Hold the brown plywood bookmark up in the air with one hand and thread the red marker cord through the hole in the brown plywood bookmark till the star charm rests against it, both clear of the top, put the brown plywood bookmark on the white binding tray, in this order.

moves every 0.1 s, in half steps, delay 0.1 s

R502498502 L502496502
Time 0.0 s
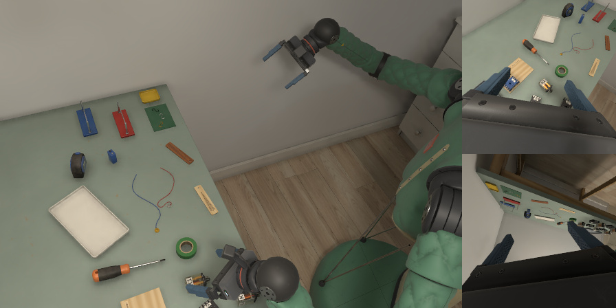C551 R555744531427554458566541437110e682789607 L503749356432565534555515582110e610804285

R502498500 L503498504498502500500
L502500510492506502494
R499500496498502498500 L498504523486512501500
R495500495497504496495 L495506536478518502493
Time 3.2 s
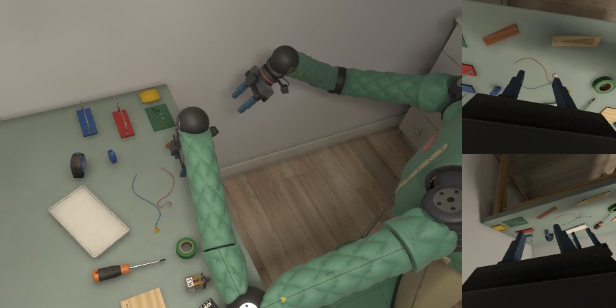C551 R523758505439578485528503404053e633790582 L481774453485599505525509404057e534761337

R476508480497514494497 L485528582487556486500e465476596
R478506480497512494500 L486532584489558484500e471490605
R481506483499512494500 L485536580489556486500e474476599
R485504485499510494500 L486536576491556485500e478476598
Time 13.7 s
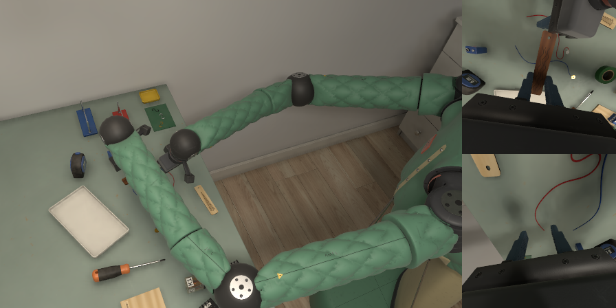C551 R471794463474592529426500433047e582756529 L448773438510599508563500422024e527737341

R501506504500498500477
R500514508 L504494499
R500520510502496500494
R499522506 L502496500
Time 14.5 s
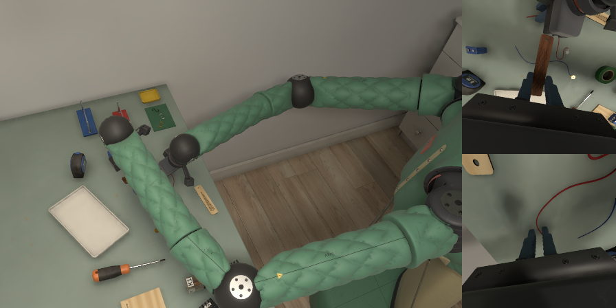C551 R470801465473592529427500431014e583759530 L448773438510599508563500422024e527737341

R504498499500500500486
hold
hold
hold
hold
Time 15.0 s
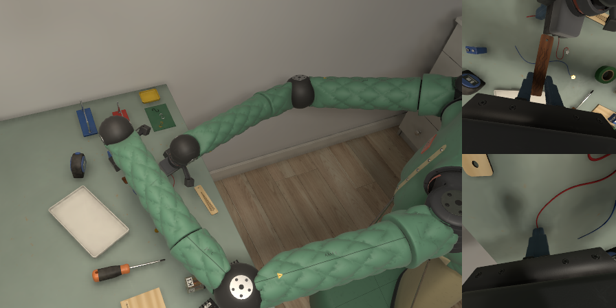C551 R471801465473592529427500431000e583759529 L448773438510599508563500422024e527737341

hold
L504496499502498500500
R502494502 L507496493502494500500
R502486502 L509496482502490500500
R506472497495504497500 L514494467502480500500
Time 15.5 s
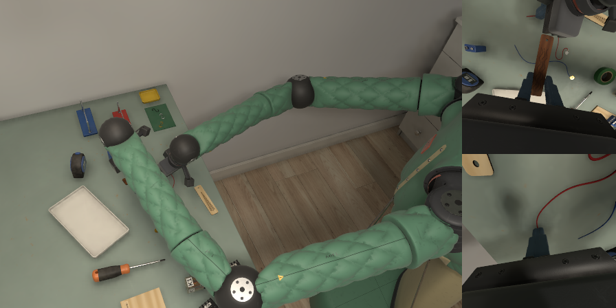C551 R471801465473592529427501431000e583759529 L449773437510599509565500424024e528737340

R509458492491508494500 L522494453502470498500
R511446486486516490500 L530496435504460497500
R514438479479522488500 L541496425506452497500
R519438470472528483500e485472466 L552496421507446495500
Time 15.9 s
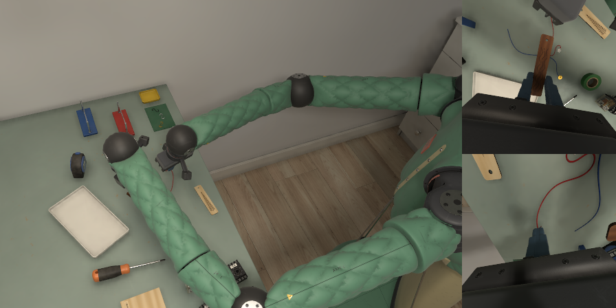C551 R472792462481596523422499438000e582757528 L454773425508599514582501443024e533738328

R523438463466534480500e483458473 L559496424507444495500
R523440459462538481500e485450485 L566494432507444497500
R522444457460538483500e490468488 L572496439506444497500
R522446455459540486500e495498485 L578494448506444499500
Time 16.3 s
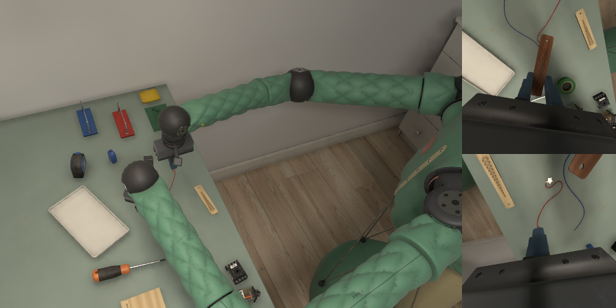C551 R476779454498600500408498461000e580749526 L467773409503598521599501483024e545738305

R522454453457538488500 L578494461508444498500
R519458452455538490500 L580496470508444498500
R515460452456538494500 L580496483508444500500
R515460452455538498500 L579496497506444501500
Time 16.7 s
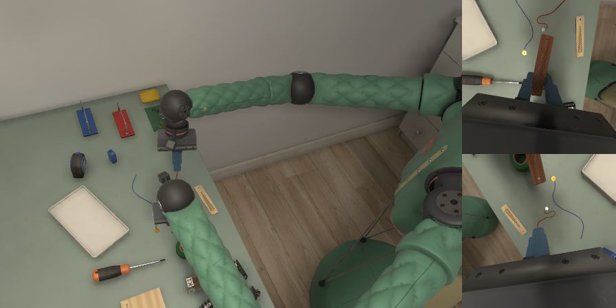C551 R480769443501595468401498490000e581753527 L484772401493596526597500525024e560734287

R514460455453538501500 L575494510506444501500
R511462459454538505500 L565496522507448503500
R509462462456538506500 L552496529505454503500
R508466466463532507500e524576479 L533496534504464501500
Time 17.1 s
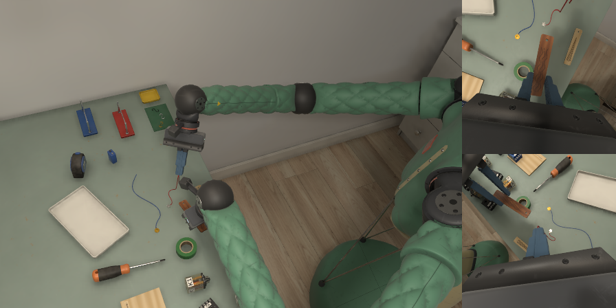C551 R483761434486579440402499520000e586767530 L499772404480595525578500562024e569731279

R505472473469526508500e522572467 L515496538504474501500
R504480481479518508500e517552474 L496498533502484502500
R504486489485512507500 L485496529500492502500
R503490495 L484496525e471512530
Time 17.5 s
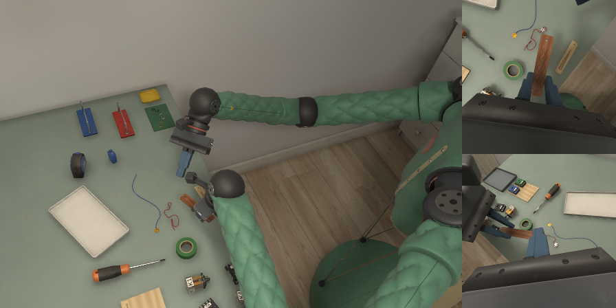C551 R483756428471564429407500538000e592782527 L500772411475594524566499575024e565733282

L485496519e478506523
L490496512
R504498499 L495496507
hold
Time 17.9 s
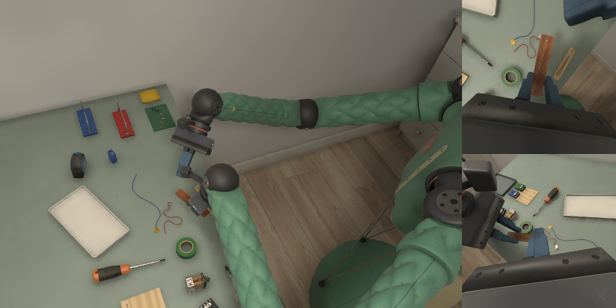C551 R483756428469562428408500539000e593784526 L497772414475594523566499575024e561734287

hold
R504496501498502500500 L502496502
hold
R502498502500500500500
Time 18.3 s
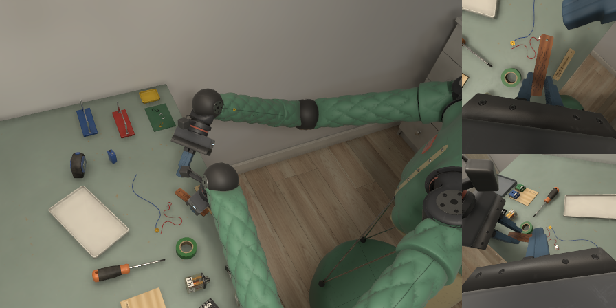C551 R483755428469562428408500540000e593784526 L497772415475594523566499575024e560734287

hold
hold
L502496502
L503496504
hold
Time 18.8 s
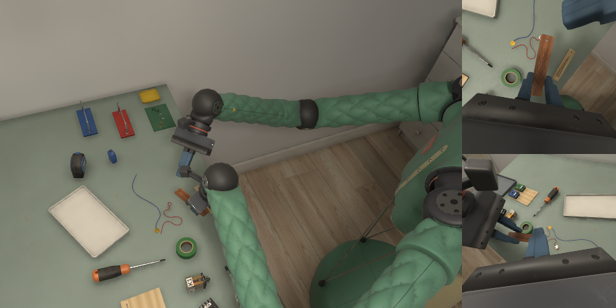C551 R483756428469562428408500539000e593784526 L497772415475594523566499575024e560734287

hold
hold
R504496499502496500500 L501496496
R504498499506490499510 L498496490
R504502497512480498508 L492496481
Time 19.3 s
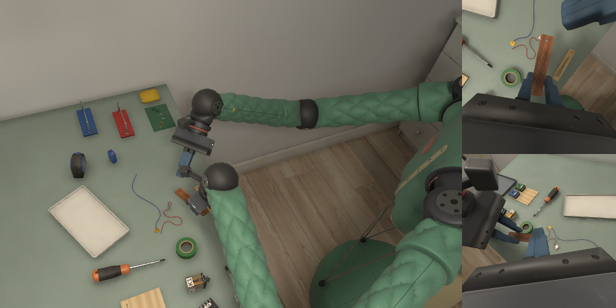C551 R483756428470562428408500538000e593784526 L497772415475594523566499575024e560734287

R504504497516472497513 L488496472
R505506495520464498500 L484496460
R505510495524456497514 L479496453
R503512495526452499500 L475496444
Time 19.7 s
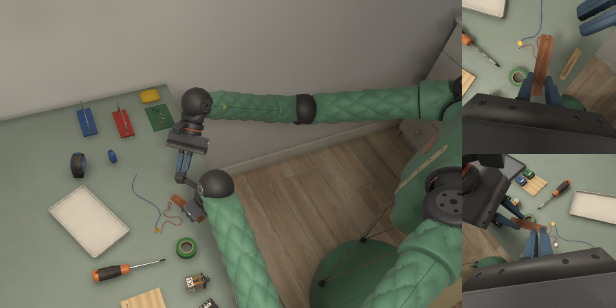C551 R484758427486571431402498518013e588775524 L494772408475594523566499575024e564733283

R504512497529450501508 L472496438
R503512495527450503500e462406462 L472496436
R500512498528448507507e465392468 L472496436
R498514500526448509500e471390467 L472494438
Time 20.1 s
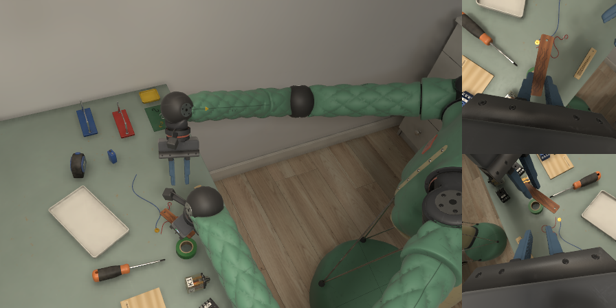C551 R484761425510584446402498480028e580758518 L487772395475594523566499575024e571730277

R498516498525450512507e473402454 L472494440
R494516499523450514500e479422443 L475496446
R493518497523448516503e484432440 L479496453
R493520497522448518500e489446445 L485496462
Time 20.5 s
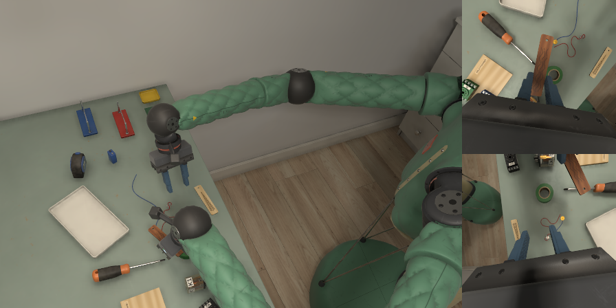C551 R482766425519594472421498439045e575734511 L480772380475594523566499575024e578727272

R491520496518448521500 L489496474
R489522494517448523500 L493496485
R489524494515448526500 L498496490
R488524492511450526500
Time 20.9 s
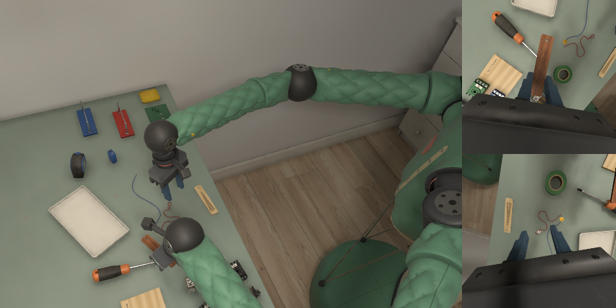C551 R479771424513599490447498415045e574729506 L477772375475594524566499575024e579726271

R488528492509450525500
R488530492507450525500 L502496502
R488532490505448528500
R488532488501450528500
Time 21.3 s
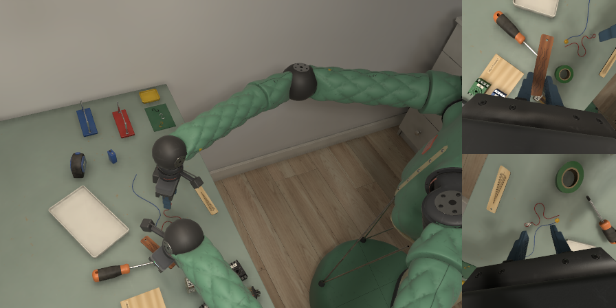C551 R476778422495600499484498401045e574728507 L477772374475594523566499575024e579726271

R490534488497450527500
R490536488495450527500
R490534488495454525500
R494530489494460522500
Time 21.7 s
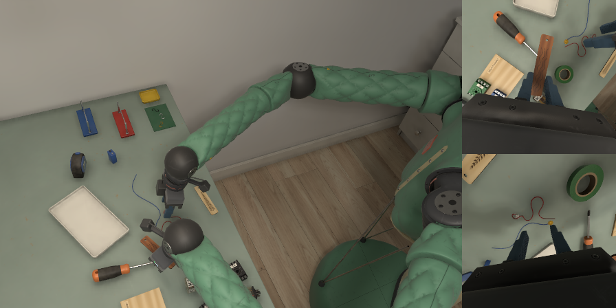C551 R473786419476597493523498403045e575733514 L477772375475594523566499575024e579726271

R496524491495468517500 L502496500
R497514496496478513500
R501508496498486509500
R502502500
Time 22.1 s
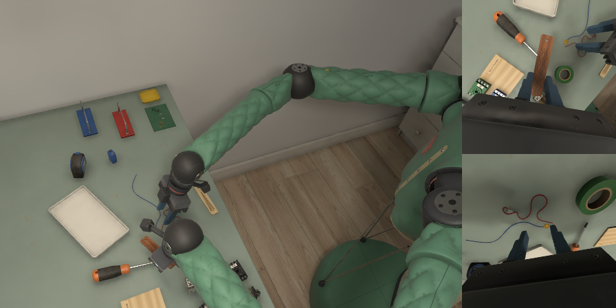C551 R471793417467593482547500412045e577738519 L477772374475594523566499575024e579726271

hold
hold
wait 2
R502496502500500500469
R502500500
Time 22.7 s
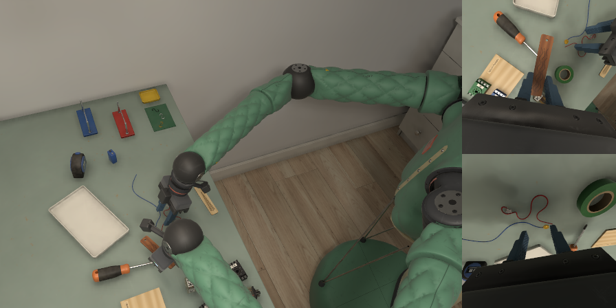C551 R471793417466592481549500413045e577739520 L477772375475594523566499575024e579726271

R502504500
R502506500500498500500
R500506500
R500508500498498500500
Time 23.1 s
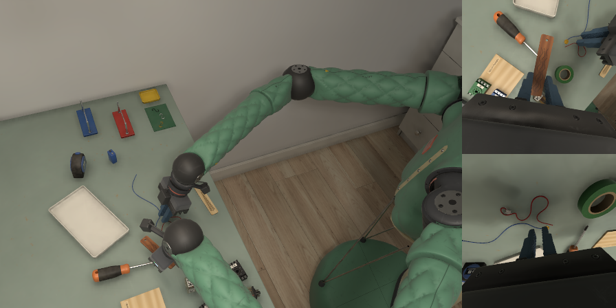C551 R471795416466592481550500413014e577740520 L477772374475594523566499575024e579726271

R502508500
R502506502
R502506500500498500500
R502508500
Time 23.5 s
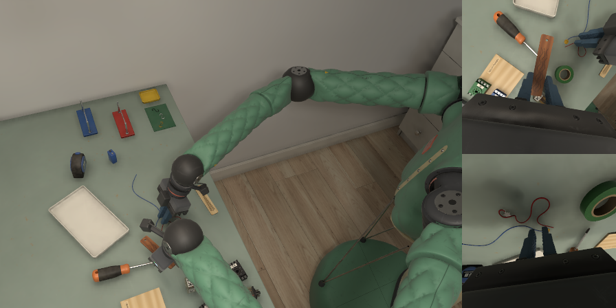C551 R470797416466592480550500414014e577742519 L477772374475594523566499575024e579726271

R504508499
R504506501
R502504502
R502502502
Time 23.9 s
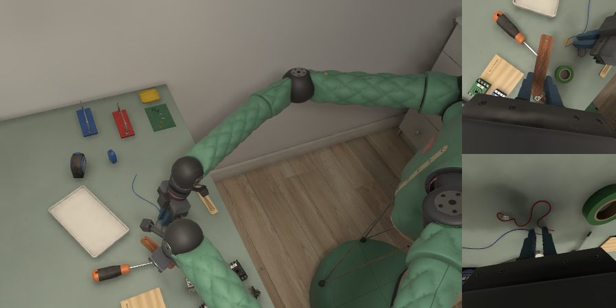C551 R470800416467592480551500414014e577743519 L477772374475594523566499575024e579726271

R502502500
R502502500
R504502501
R504502501
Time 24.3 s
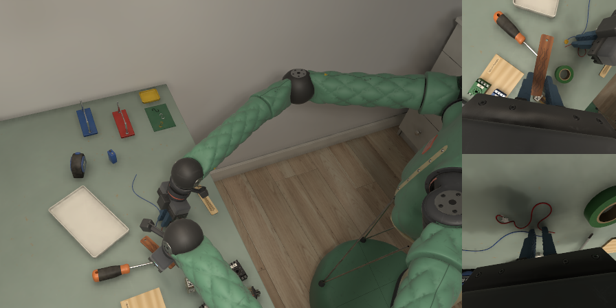C551 R470801416467592480551499414014e577744519 L477772374475594523566499575024e579726271

R502504502
R502496502
hold
hold
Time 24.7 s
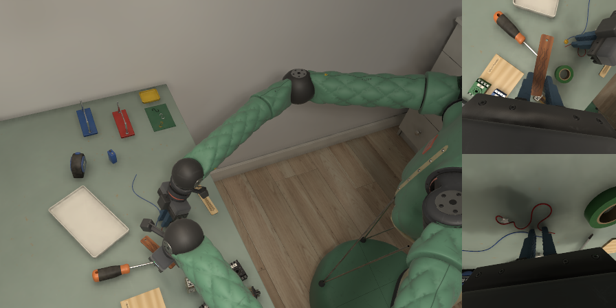C551 R470801416466592480551500414014e577744519 L477772374475594523566499575024e579726271

hold
hold
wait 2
R502496502500500500486
hold
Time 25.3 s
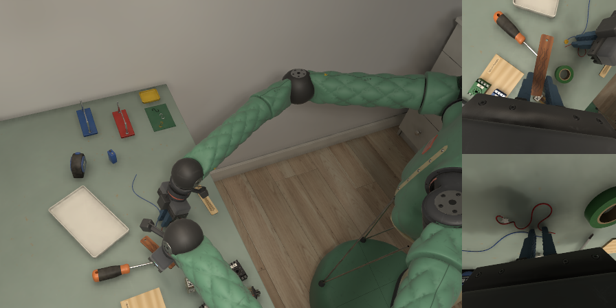C551 R470801416467592480551500414014e577744519 L477772375475594523566499575024e579726271

hold
R504496499
hold
hold
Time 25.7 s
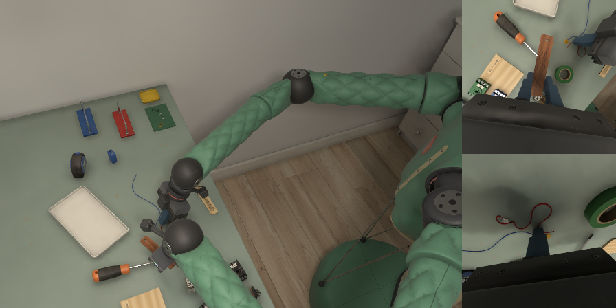C551 R470801416467592480551500414000e577744519 L477772374475594523566499575024e579726271

hold
R502492502 L505496503
R502484502500502500500 L507496507
R505474503502506498500 L512496510500498500500
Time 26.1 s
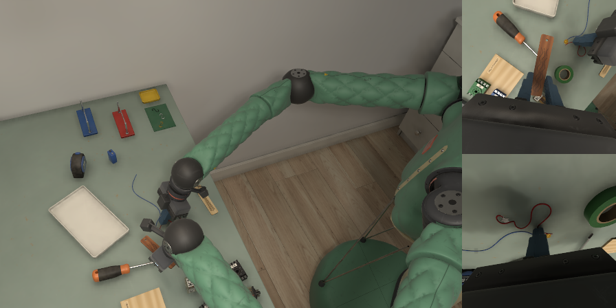C551 R470801416467592480551500414000e577743519 L477772375475594523566499575024e579726271

R507466505503510493500 L517496513500496500500
R507458507504518489500 L522496518498496502500
R510452510505528485500 L527496523498496500500
R513450514506536480500 L530496527500494500500
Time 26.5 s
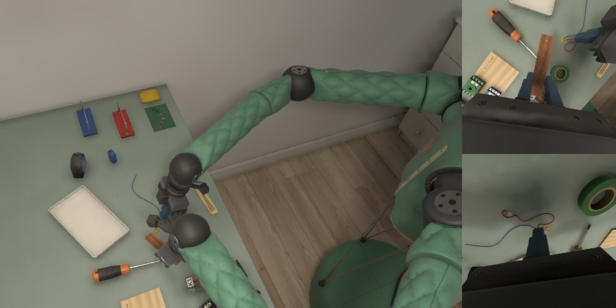C551 R471793417471595486541499409000e576739517 L481772378474594522564500577024e579726271

R516452517506542477500 L535496532500494500500
R516452519505548473500 L540496537500494500500
R518458519503550471500 L542496539500492500500
R518460519501550471500 L547498544500492500500
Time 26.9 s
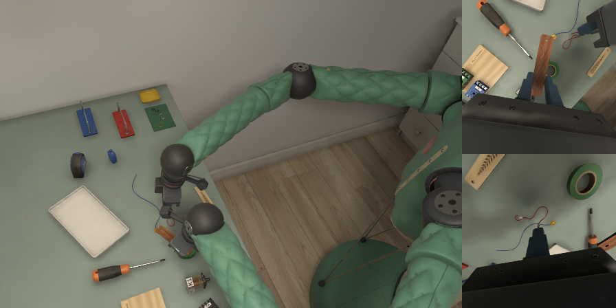C551 R474784421486599496508498400000e575731511 L488772385473594521560500580024e578727272

R519460517499548472500 L547498546500492500500
R519464515494550471500 L546496546500492500500
R519466515492550471500 L544496547500492500500
R519468513491548473500 L542498549500492500500
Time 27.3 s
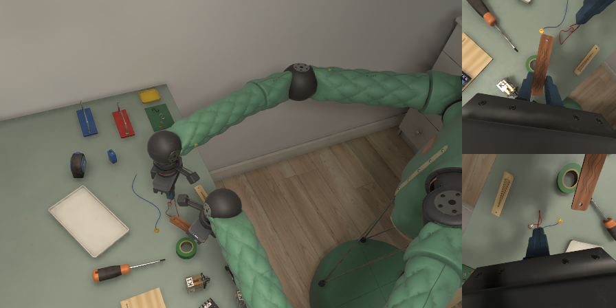C551 R477776425507600495469497405000e574728506 L498772395471594519555500584024e575728274

R518470511487548476500 L538496550500492500500
R518472511483550477500 L532496549500494500500
R517472513481550477500 L528496550500494500500e462516536
R514472511479550477500 L521496547500492500500
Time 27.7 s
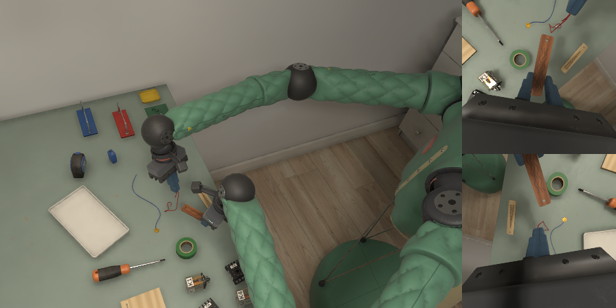C551 R481770427521595479436497423000e574730509 L505772406470594517550500587024e569732279

R514472508478548480500 L514498542500494500500
R514474508477548484500 L507498537500496500500
R512474508475548486500 L502496532500496500500
R508474509473548487500e518558539 L497496529500496500500
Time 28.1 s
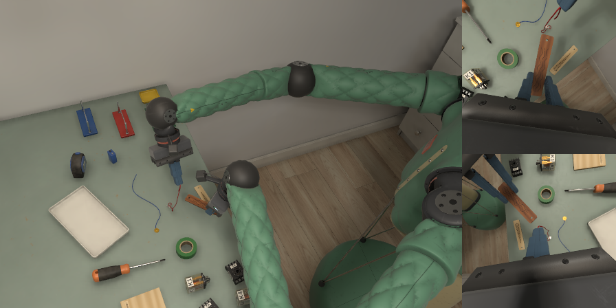C551 R483765429521587455412498453000e576737520 L507772415470594516546500589024e561735286

R505472507471548489500e522560543 L493496526
R505474507472548493500 L487498519500498500500
R503474507471548495500 L485498515
R503476506473540499500 L486496511
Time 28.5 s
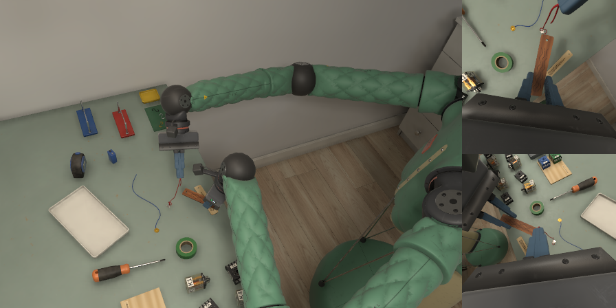C551 R484759430506574433401498489000e582748534 L504773419470594515544500590024e557737291

R503478506477532498500 L487496509
R503482504484522499500 L489496506
R501490504490516500500 L491496506
R502492502494508501500 L493496505
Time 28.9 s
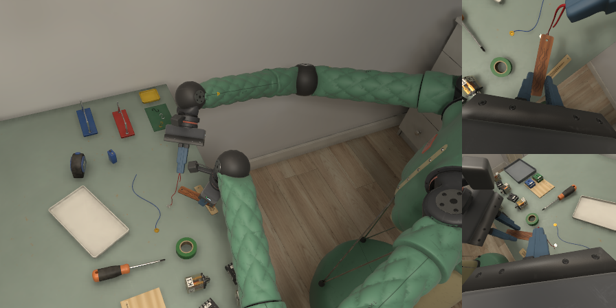C551 R483756431491563423401500512000e588757543 L501772421470594515544500590024e555738294

L495496505
L497496505
R502496502500500500500
hold
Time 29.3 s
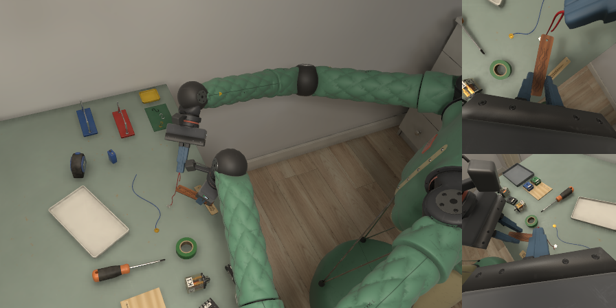C551 R483756432489562422401500514000e589759544 L500772422470594515544500590024e554739295

hold
hold
hold
hold
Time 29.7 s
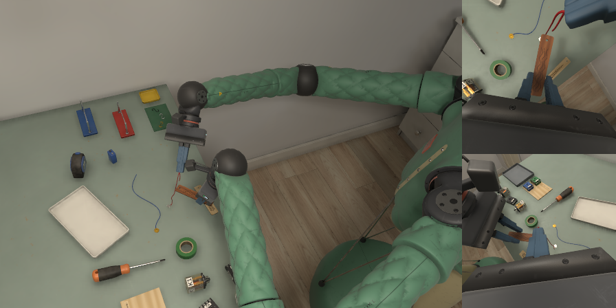C551 R483755432489562422401500514000e589758544 L500772422470594515544500590024e554739295

hold
R504496499
hold
hold
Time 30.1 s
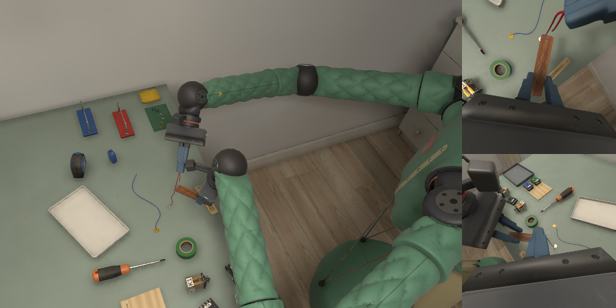C551 R483755432489562422401500514000e589758544 L500772422470594515544500590024e554739295

hold
hold
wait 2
L502492502501500504500
L502486502501500506500
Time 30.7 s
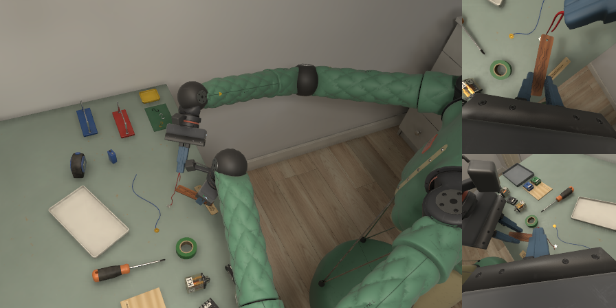C551 R483755431489562422401500514000e589758544 L500772422469594515544500590024e554739295

L502480500503500507500
L502474500503500507500
L502474502503500507500
L503478504
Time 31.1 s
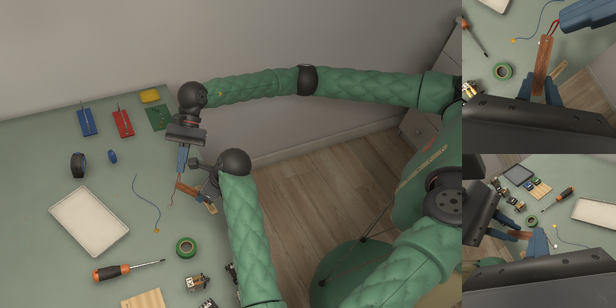C551 R483755432489562422401500514000e589758544 L499768422464592517544500590024e555738294

L502484502
L502488502500500502500
hold
hold
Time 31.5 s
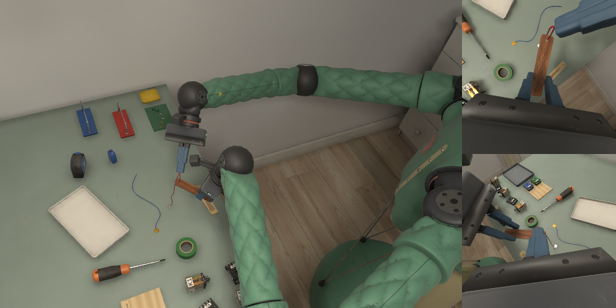C551 R483756432489562422401500514000e589758544 L499766422462591518544501590024e555737293

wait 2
R502498502
R502500502
R502504502
R502504502
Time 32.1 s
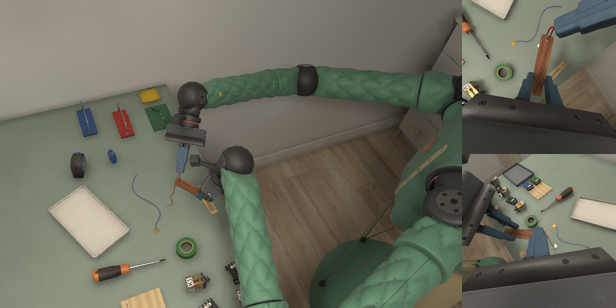C551 R483756432489562422401500514000e589759544 L499766422462591518544501590024e555737293

R504506501
R504506501
R502508502
R502512502
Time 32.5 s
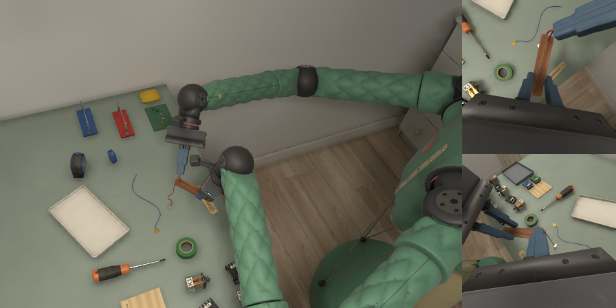C551 R483759432489562422401500514000e589760544 L499766422462591518544501590024e555737293

R502516502
R500516502
R500514502
R502510500
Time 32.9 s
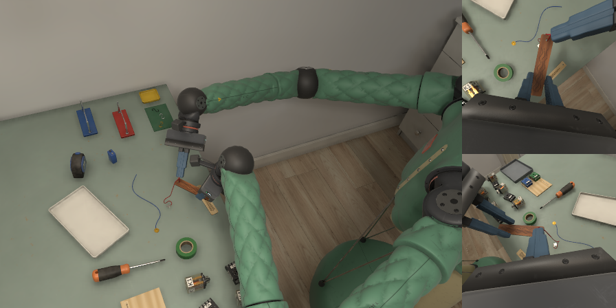C551 R483762432489562422401500514000e590762544 L499766422462591518544501590024e555737293

R502506502
hold
hold
hold
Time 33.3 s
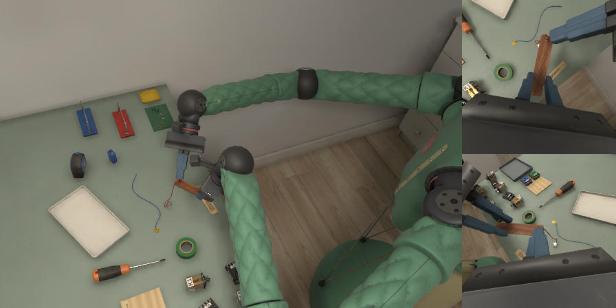C551 R483764432489562422401500514000e590763544 L499766422463591518544501590024e555737293

hold
hold
hold
R504496499500500500512
hold
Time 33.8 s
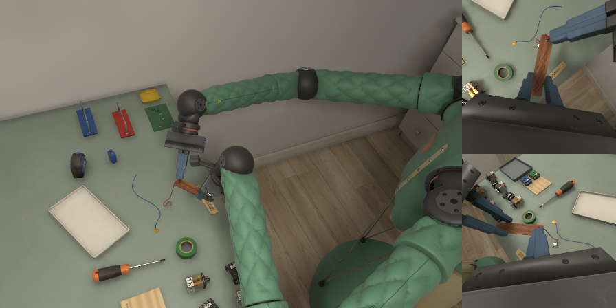C551 R483764432489562422401500514000e590763544 L499766422463591518544501590024e555737293

hold
R502496502
hold
R505496505
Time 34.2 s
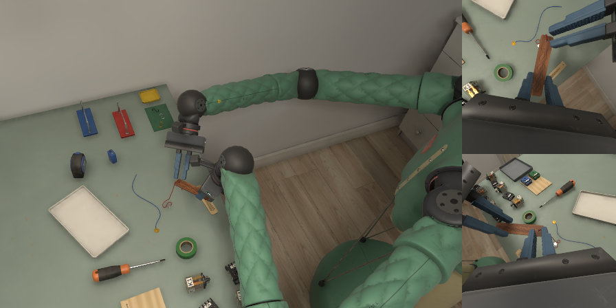C551 R483764432489562422401500514012e590763544 L499766422462591518544501590024e555737293

R507496513
R510498522
R515500528500500500507
R515510526
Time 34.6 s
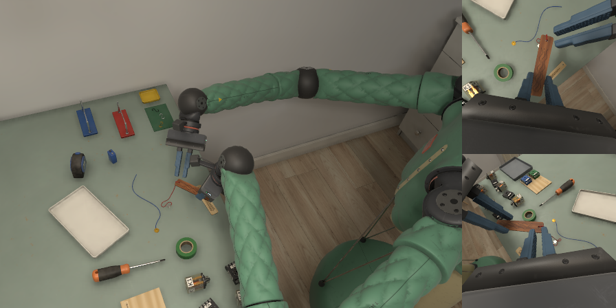C551 R484764435489562422401500514012e591763546 L499766422462591518544501590024e555737293

R510522519500500500515
R505534507
R502540502500500500503
R502530502e503528483
